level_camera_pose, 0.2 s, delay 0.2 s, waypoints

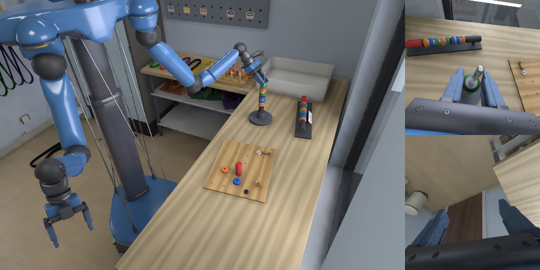R -459 761 473, 11 93 -36, 78 15 61, 94. L 298 745 1363, 57 70 -42, -59 0 -80, 34. Base. Camera 1003, -4 63 78, 100 6 0
R385690368511593464578515561094 L575686591557570458441500420034 B500500500

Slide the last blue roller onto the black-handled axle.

L569683595557571458440500420034
